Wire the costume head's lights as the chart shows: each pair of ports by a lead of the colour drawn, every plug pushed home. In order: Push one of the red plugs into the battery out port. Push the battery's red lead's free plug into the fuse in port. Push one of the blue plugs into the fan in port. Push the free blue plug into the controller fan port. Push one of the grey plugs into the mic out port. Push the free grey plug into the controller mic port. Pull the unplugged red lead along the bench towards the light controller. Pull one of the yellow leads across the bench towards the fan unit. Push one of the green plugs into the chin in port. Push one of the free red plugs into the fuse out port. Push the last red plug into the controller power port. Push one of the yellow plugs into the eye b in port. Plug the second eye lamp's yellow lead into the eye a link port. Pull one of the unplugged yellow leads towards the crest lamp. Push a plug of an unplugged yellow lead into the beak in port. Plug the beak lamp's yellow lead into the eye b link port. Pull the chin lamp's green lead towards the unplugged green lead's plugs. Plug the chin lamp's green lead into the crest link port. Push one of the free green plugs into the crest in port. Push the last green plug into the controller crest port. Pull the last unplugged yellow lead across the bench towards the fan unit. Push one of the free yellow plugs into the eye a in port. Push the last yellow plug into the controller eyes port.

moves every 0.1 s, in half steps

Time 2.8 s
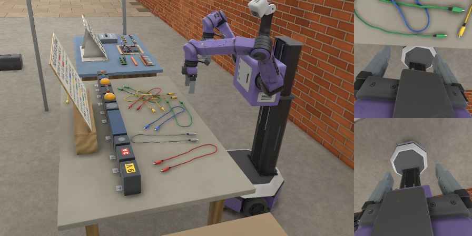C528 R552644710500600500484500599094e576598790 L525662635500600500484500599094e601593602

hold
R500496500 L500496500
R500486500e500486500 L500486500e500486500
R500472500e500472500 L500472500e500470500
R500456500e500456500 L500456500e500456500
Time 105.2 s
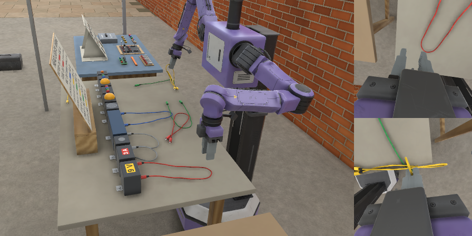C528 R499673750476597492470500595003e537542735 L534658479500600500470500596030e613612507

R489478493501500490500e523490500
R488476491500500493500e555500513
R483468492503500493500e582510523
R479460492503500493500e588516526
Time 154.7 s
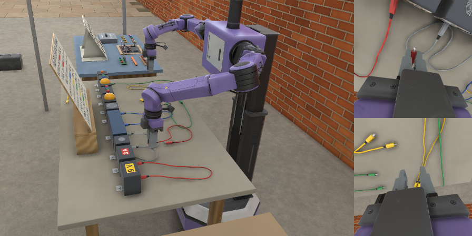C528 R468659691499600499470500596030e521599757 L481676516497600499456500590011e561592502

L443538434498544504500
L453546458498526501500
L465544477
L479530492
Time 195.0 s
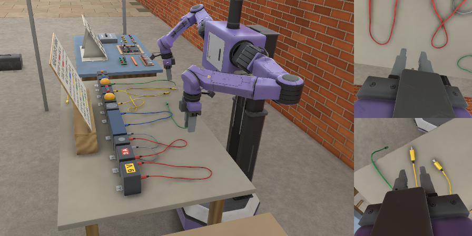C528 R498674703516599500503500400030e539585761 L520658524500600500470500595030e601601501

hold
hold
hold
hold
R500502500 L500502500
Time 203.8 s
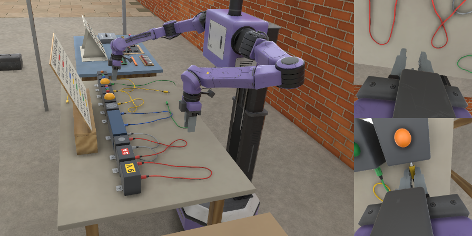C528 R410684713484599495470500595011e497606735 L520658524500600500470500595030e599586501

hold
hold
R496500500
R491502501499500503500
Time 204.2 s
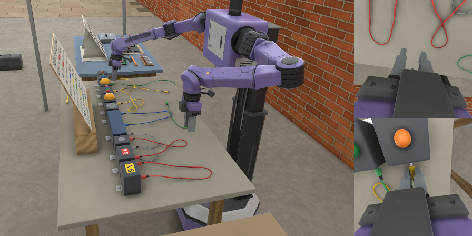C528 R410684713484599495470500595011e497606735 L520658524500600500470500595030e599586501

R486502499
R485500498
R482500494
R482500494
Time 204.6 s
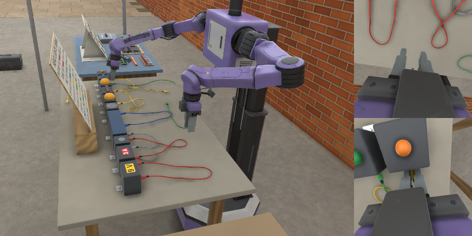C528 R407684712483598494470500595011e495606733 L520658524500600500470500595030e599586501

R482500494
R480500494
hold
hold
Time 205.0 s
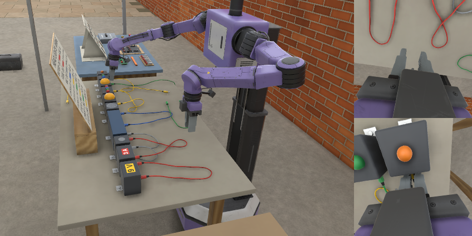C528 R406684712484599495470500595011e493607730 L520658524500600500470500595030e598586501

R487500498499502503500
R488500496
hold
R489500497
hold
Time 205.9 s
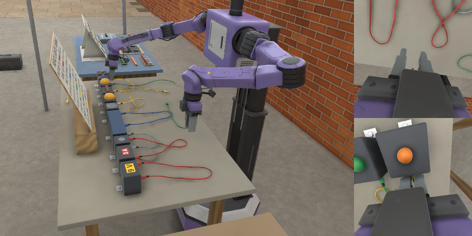C528 R406684712485599495470500595011e493607729 L521658524500600500470500595030e599586500

R489500497
R495500499499500505516
R497500499
hold
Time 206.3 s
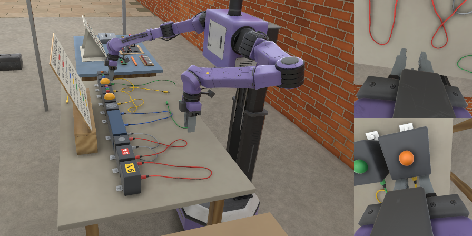C528 R405684711483598494470500595027e493606730 L520658524500600500470500595030e599586501

hold
hold
R501496502
R501490502 L498500501
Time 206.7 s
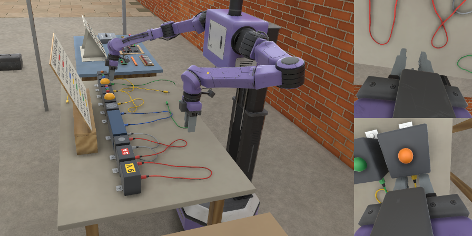C528 R405683712482598494470500595027e494606731 L520658524500600500470500595030e599586501

R511466503e512488523
R527444502502492499500e524480539 L500500500
R556440496501468497500e540474558
R583452487502442496500e548472564
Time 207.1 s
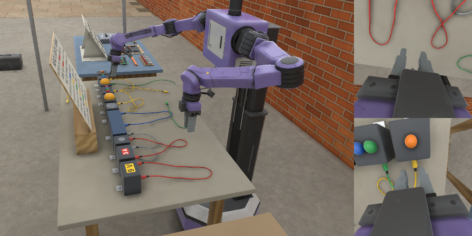C528 R409676712483598494464500593027e498603737 L520658524500600500470500595030e598585500

R601474478503420493500
R609490471503410493500
R610500468503406493500
R611504470504404495500
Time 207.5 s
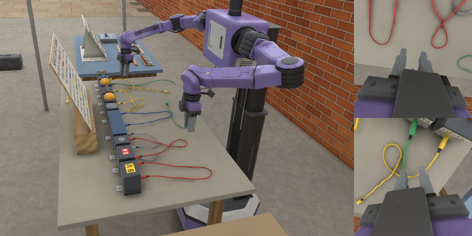C528 R427673707490599489424499565027e507598747 L520658524500600500470500595030e598586500

R611504470506404494500
R611504470507404496500
R611504470507404496500
R610504473506404499503
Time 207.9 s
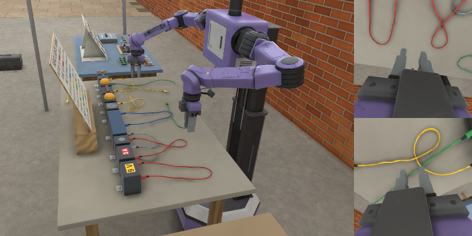C528 R448673701499600491400499506027e513594752 L520658524500600500470500595030e598586500

R608504474506404499500
R608504474507404500500
R607502472505404501500
R607502472505406501500
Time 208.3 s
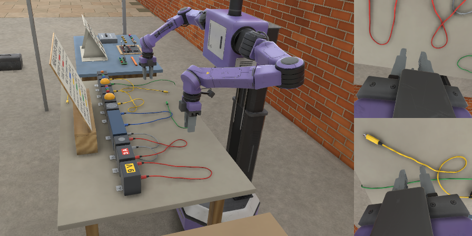C528 R465674697502600495410499456030e519589756 L520658524500600500470500595030e598586500

R605502473504406502500
R604504474504406502500
R599502475505410504500
R589502476503418505500
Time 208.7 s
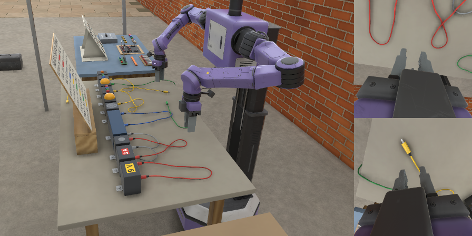C528 R485674692501600499453500411030e524586758 L520658524500600500470500595030e598586500

R570502481502436503500
R550502486501456502500
R526500493500476500500
L500500500
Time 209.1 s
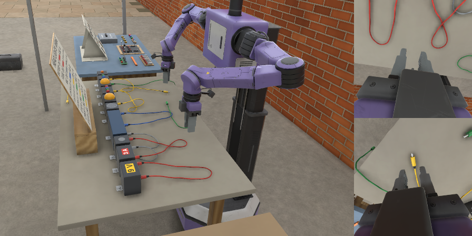C528 R493674690500600500478500402030e526585759 L520658524500600500470500595030e598586500

hold
hold
R497522499500502500500
R495544499
R495568499
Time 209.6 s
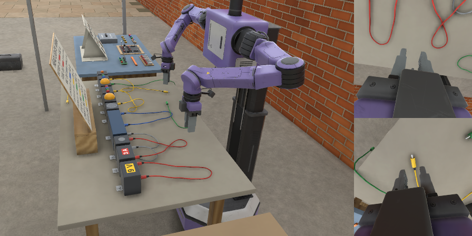C528 R493678690500600500478500403030e525586758 L520658524500600500470500595030e599586501

R493576500
R495568499
R497550499
R500530500
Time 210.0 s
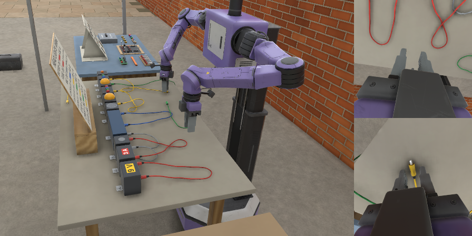C528 R492689690500600500478500403030e521592756 L520658524500600500470500595030e599586501

R500516500
R500508500
R500502500500502500470
R500500500
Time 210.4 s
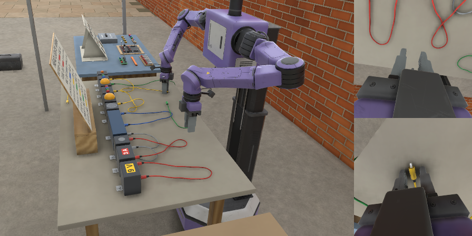C528 R492692690500600500477500403018e520593756 L520658524500600500470500595030e599586501

hold
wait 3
R500496500
R500472500
R498444501500502500500
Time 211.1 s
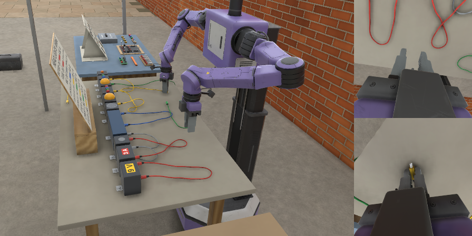C528 R492691690500600500477500403011e520592756 L520658524500600500470500595030e599586501

R487418498500514500500
R474412495500532500500
R451434492500556500500
R431466490500578500500
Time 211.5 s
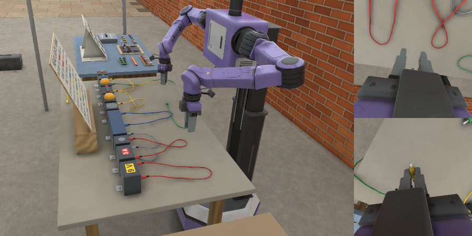C528 R488676689500600500461500408011e523588758 L520658524500600500470500595030e599586500

R418490489502592499500
R413498488500596500500
R413498488500596500500e457528475
R416498488500598500500e461532475
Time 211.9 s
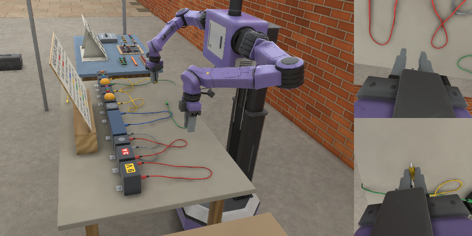C528 R473675687500600500418500443011e515592754 L520658524500600500470500595030e599586501

R417500487500598500500e459530471
R416500488500598500500e456526466
R413500488501598502500e455522464
R415500486501598502500e457520463
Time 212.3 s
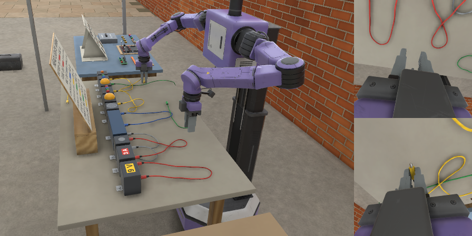C528 R460675685501600500400501492011e508597748 L520658524500600500470500595030e599586501

R415498486501598502500e458518462
R416498488499598503500e459516459
R414498489499598503500e456516454
R416500488498598501500e458514453
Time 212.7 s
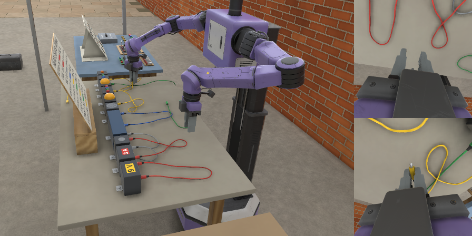C528 R445675683500600500413500549011e500600741 L520658524500600500470500595030e599586501

R415502486500596500500e456514447
R417508487500590500500e456512443
R422524487501574502500e461518440
R431540486501554502500
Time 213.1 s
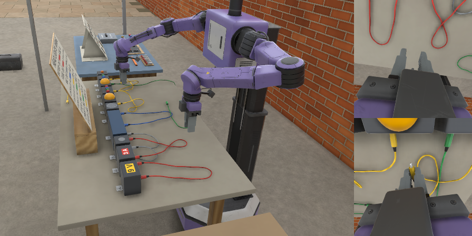C528 R430676681501600500453501588011e492602731 L520658524500600500470500595030e599586501

R448546487499530503500
R464542491
R481528495
R493514500501500502500
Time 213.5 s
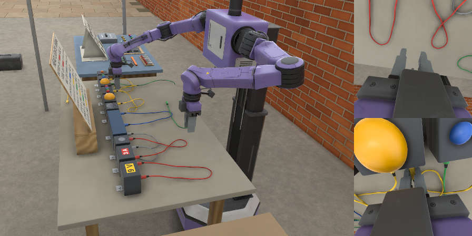C528 R421684679500600500471500596011e489606723 L520658524500600500470500595030e599586500

hold
hold
hold
R496500498
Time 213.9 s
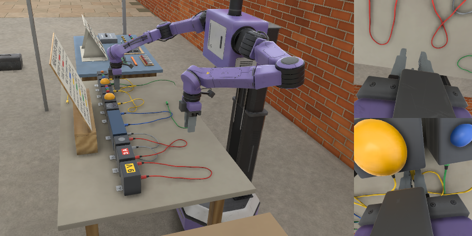C528 R421684679500600500471500596011e489606723 L520658524500600500470500595030e599586500

R490500495
R486498492499498498500
R484498493
R482498494
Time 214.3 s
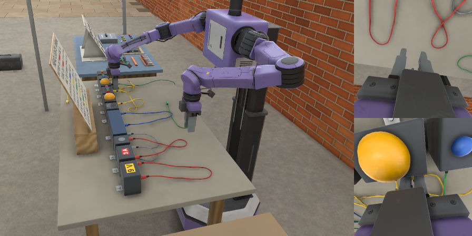C528 R418684678501600500470500595011e487606720 L520658524500600500470500595030e599586500

R482500494
R481498493
R480498494
hold
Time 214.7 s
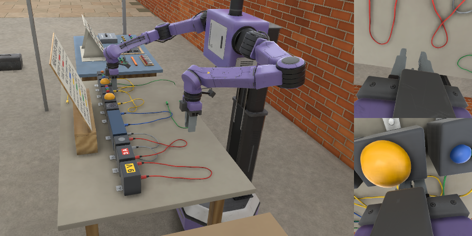C528 R417684678502600500470500595011e486606717 L521658524500600500470500595030e598586500

hold
hold
R480500494 L497502499
R477500493
R477500493499502505500
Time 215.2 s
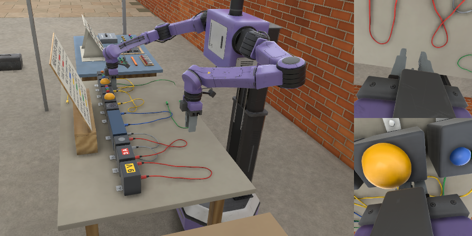C528 R416684677502600500470500595011e485606715 L521658525500600500470500595030e599586501

L495502499
hold
hold
R482500494
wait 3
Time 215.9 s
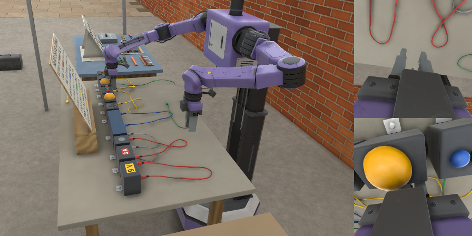C528 R416684677502600501470500595011e485606715 L521658524500600500470500595030e599586501

R489500497
R496500498498500504516e507504515
R497500499
R499500498
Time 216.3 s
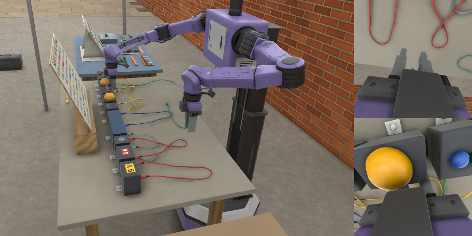C528 R415684677501600500470500595027e486607716 L520658524500600500470500595030e599586501

hold
hold
R501498502 L498500501
R502490503
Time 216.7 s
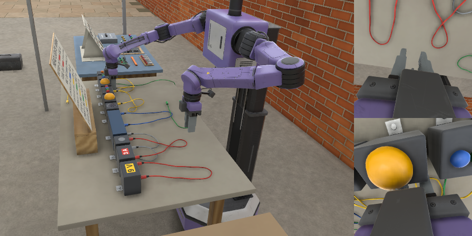C528 R416684677500600500470500595027e486607717 L520658524500600500470500595030e599586501

R511464507
R529440513
R564438536500498500500e541468590
R601452562500494500500e562468614
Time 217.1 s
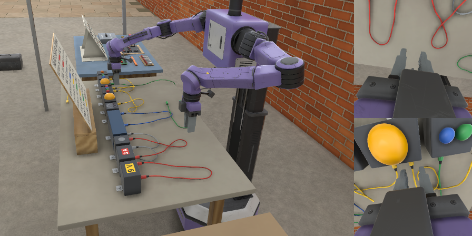C528 R420676679500600499470500595027e489603725 L520658524500600500470500595030e598586500

R628474584502492499500e586466626 L503498501
R641490592499492498500e603460622
R644500595501492497500
R645504596501490497503
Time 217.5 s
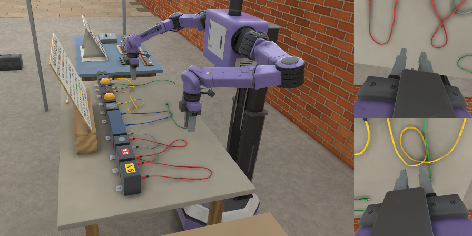C528 R446673696499600500465500594027e505596746 L520658525500600500470500595030e599586501

R646504594501490497500
R647504595499490498500
R647504595499490498500
R644504595499490498500e629416534
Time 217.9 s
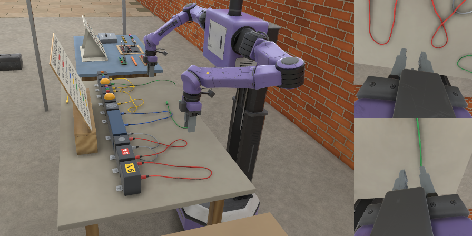C528 R471674713499600500459500591030e527584759 L520658524500600500470500595030e599586501

R638504592501492497500e625414520
R625504583501492497500e608418504
R601502565501494497500e590438497
R572502545e562454495
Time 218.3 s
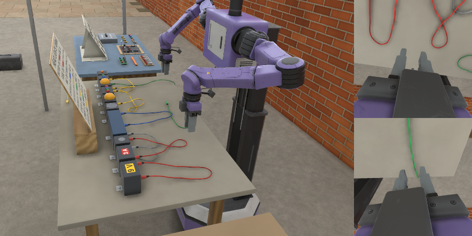C528 R492674726500600500455500589030e547570761 L520658524500600500470500595030e599586501

R539500525499498498500
hold
hold
hold
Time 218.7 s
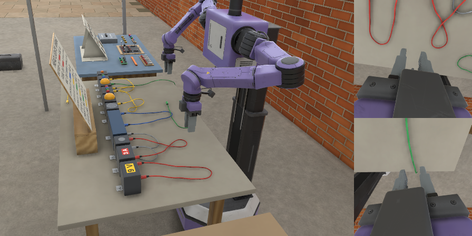C528 R495674729500600499454501589030e552567761 L520658524500600500470500595030e599586501

hold
R501522502503500501497
R500546504
R501568506501500502497
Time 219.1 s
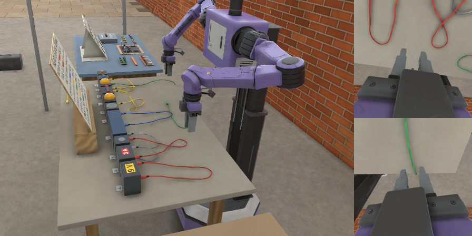C528 R495678729500600500454500589027e550568761 L520658524500600500470500595030e599586501

R501576506
R500568504500500500500
R501550502
R500530500
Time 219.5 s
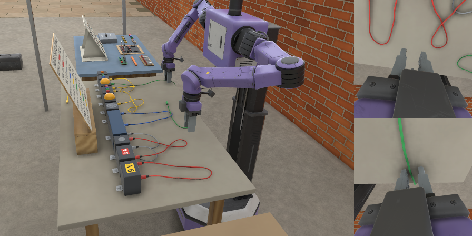C528 R495690730500600500454500589024e543574762 L520658524500600500470500595030e599586501

R500516500
R500508500
hold
hold
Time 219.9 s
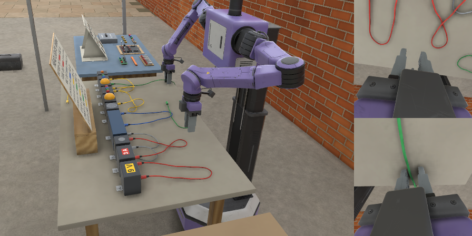C528 R495692730500600500454500589024e541575762 L520658524500600500470500595030e599586501

R500500500500500500476
hold
hold
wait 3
R495474496500502500500
